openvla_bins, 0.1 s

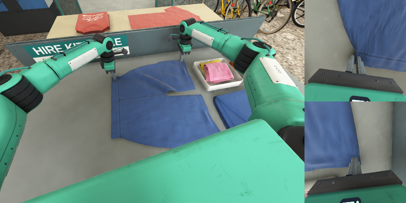R 195 -282 849, 1 58 82, -16 -81 57, 0. L -224 -147 751, 1 58 81, 19 80 -57, 8. Base. Camera 545, 0 -58 -82

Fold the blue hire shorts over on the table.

128 128 128 128 128 128 0 128 128 128 128 128 128 16 128 128 128
